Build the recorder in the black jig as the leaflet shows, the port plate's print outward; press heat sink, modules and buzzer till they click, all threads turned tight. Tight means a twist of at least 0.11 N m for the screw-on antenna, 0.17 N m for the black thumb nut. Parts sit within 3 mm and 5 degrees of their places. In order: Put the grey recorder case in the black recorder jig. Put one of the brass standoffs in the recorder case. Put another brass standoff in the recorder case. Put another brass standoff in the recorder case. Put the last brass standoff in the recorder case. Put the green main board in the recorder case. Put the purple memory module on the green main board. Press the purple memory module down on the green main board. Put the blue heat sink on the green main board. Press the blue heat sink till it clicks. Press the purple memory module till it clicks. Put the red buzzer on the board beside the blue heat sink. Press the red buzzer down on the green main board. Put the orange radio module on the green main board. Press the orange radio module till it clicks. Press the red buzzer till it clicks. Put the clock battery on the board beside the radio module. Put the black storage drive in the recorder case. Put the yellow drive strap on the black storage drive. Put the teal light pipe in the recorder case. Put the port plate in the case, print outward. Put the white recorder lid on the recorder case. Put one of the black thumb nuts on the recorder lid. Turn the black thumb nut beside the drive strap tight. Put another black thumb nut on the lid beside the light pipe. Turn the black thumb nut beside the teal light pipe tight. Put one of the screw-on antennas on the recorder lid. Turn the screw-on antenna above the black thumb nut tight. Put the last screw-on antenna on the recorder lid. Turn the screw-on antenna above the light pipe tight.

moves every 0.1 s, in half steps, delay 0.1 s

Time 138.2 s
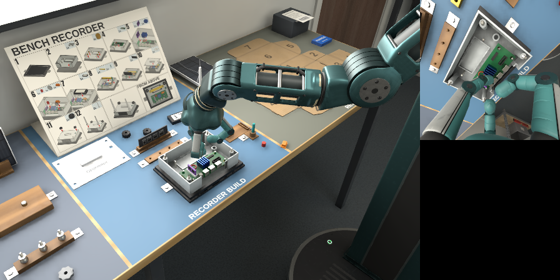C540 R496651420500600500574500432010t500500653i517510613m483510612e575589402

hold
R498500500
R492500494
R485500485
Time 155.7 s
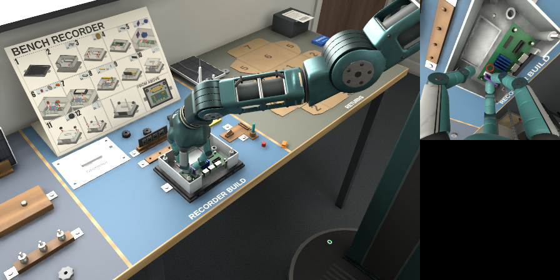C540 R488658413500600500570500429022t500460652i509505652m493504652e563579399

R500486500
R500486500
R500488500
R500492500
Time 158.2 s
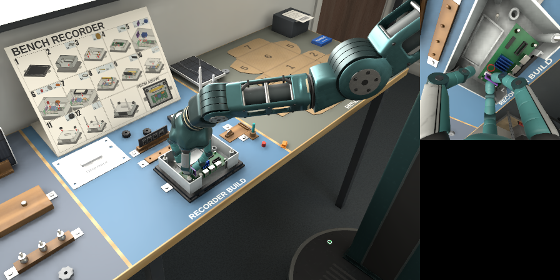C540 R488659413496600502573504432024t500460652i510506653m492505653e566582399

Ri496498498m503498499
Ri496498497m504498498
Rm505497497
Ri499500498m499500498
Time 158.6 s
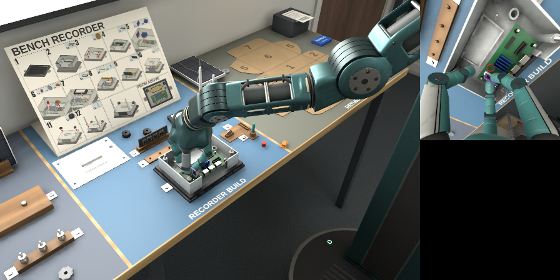C540 R488659413496600502573504432023t500460652i509505653m492505653e566582399

Ri500500499m496503499
Ri501501499m492504500
Ri502501501m491505501
Rm492505503
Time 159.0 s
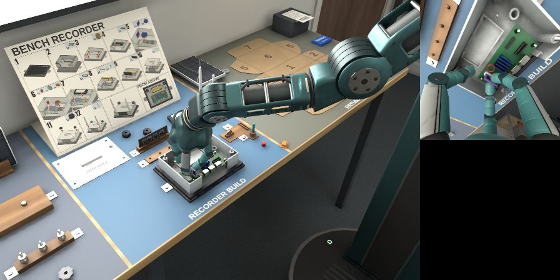C540 R488659413497600502573504432025t500460652i509505652m489506652e566582399

Rm494504504
Ri500500501m499500504
Rm505497502
Rm508495500
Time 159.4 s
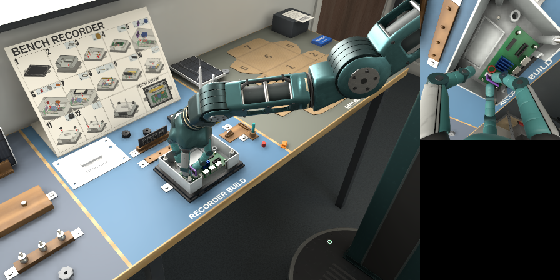C540 R488659414496600502573504432031t500460652i511506653m484509655e566582399

Rm510494497
Ri500500499m502499497
Ri501500499m498501498
Rm491505499
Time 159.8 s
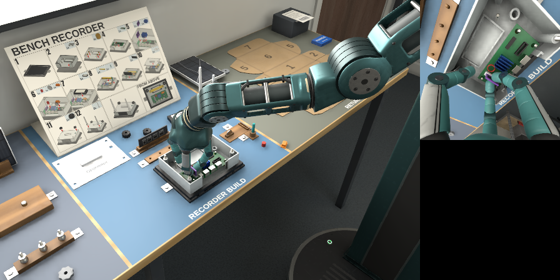C540 R488659413497600502573504432024t500460652i511506653m493504654e566582399

Rm495503499
Rm498501500
hold
R500496498m499500502
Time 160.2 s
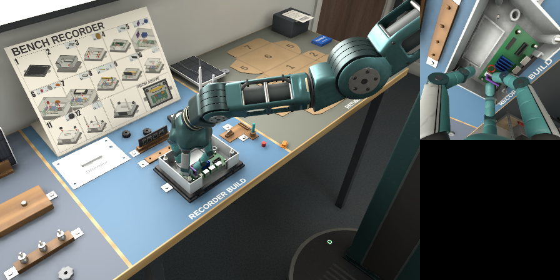C540 R488659413496600502573504432028t500460652i512507652m488507652e566582399

R500492500
R500484500m500500501
R502478500m501500500
R502472500m501500499
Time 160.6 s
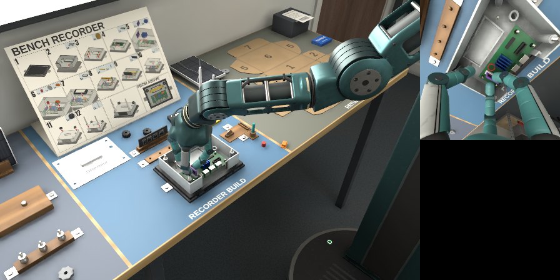C540 R488656413496600502573504432029t500460652i512507653m487507654e567582399

R502472500
R502476498498500498500
R504484496496500496500
R504492498496500494500
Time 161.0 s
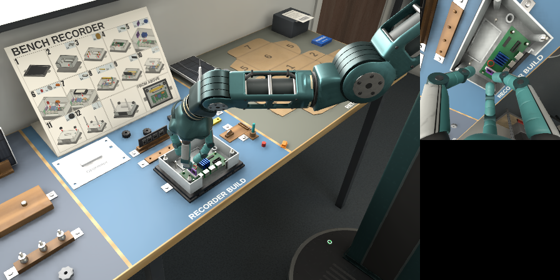C540 R489651413497600501573503432028t500460652i512507653m488507653e569584399

R502498498
R502502500
R500500498500500498500
R500500500
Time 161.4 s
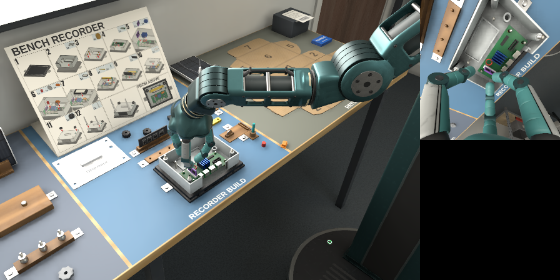C540 R489651413499600500573500432028t500460652i512507653m488507653e568583399

hold
Rt500511503i500500491m501500491
Rt500533502i503502468m497502468
Rt500536500i506504464m494503463
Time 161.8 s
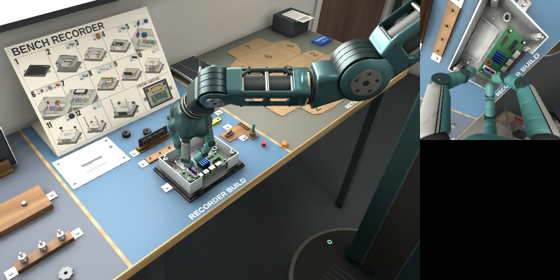C540 R489651413500600500573500432021t500467654i510506646m490506646e568583399

hold
Rt500507499i503502489
Rt500505499i503502497m497502497
Ri502501498m499501499
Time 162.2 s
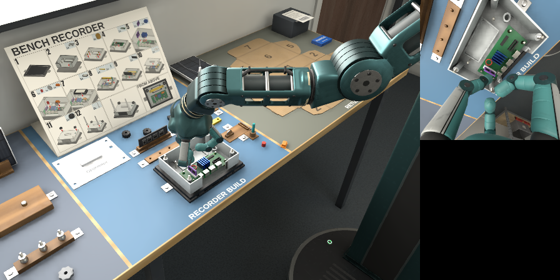C540 R489651413500600500573500432010t500497654i515509614m484509614e568583399

hold
Rt500501500
R502500498500500502500t500500499
R502502498504500506500
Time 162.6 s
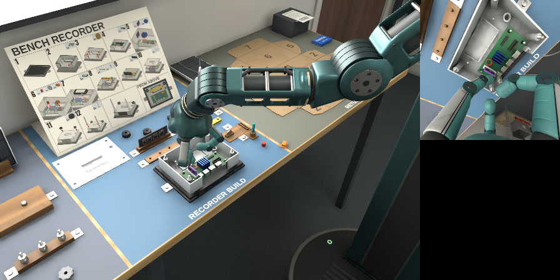C540 R489651413500600500573500432010t500500653i517510612m483510613e568583399

R504504498512500512500
R506504494523500523500
R510508492531500533500
R512512490535498539500
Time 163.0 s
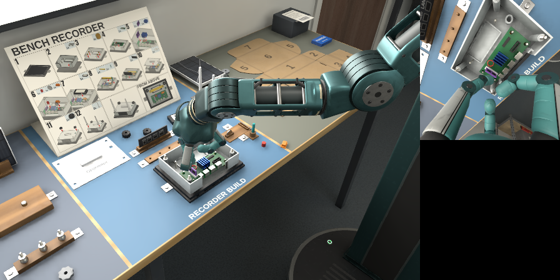C540 R490652412489599510572516432010t500500652i517510612m483510613e573587397

R510514492535498539500
R508516492529498531500
R504516496519500521500
R500516500510500512500
